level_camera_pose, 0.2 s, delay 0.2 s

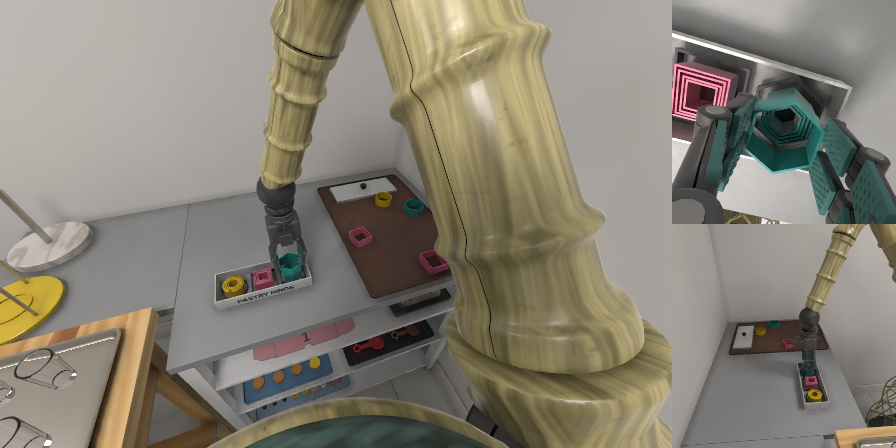R -132 558 495, 1 100 -2, 95 0 31, 57. Base. Head -24 41. Camera 1479, 0 66 75, 100 0 0
R467639374501600498595500531057 B500500500 E500500

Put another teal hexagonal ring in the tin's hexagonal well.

R467640374501600498595500531052
